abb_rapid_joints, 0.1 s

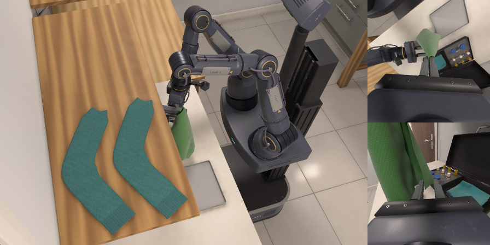R joints -5 38 2 121 116 51 -170, 483 40 147, 46 88 -15, 89 -46 0, 25. L joints -69 47 -82 61 27 105 146, 450 61 350, 0 0 -100, 57 82 0, 2. Torso joints 462. Base. Camera 724 866 1466, -20 -54 -82, -95 30 3
T_ROB_R: MoveAbsJ [-5.3,38.3,2.2,120.5,116.1,51.0,-169.9], vmax, fine, tool0;
T_ROB_R: g_MoveTo 24.9;
T_ROB_L: MoveAbsJ [-69.3,46.5,-82.0,60.9,27.1,105.3,145.7], vmax, fine, tool0;
T_ROB_L: g_MoveTo 1.9;
Set_torso [462.2];
Set_base [0.0,0.0,0.0];

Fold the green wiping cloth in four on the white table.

T_ROB_R: MoveAbsJ [-5.2,38.6,2.2,120.0,115.9,51.0,-169.5], vmax, fine, tool0;
T_ROB_R: g_MoveTo 21.5;
T_ROB_L: MoveAbsJ [-69.3,46.5,-82.0,60.9,27.1,105.3,145.8], vmax, fine, tool0;
T_ROB_L: g_MoveTo 0.0;
